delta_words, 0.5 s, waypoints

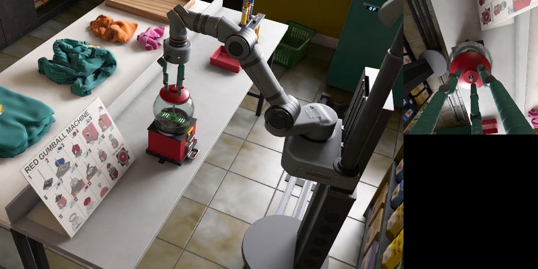R -23 1030 1371, -2 100 -1, -99 -2 -11, 50. Base. Camera 1362, 5 68 73, 100 -8 0

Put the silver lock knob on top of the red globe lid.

R left 1 up 46 away 6 ccw 2 B500500500
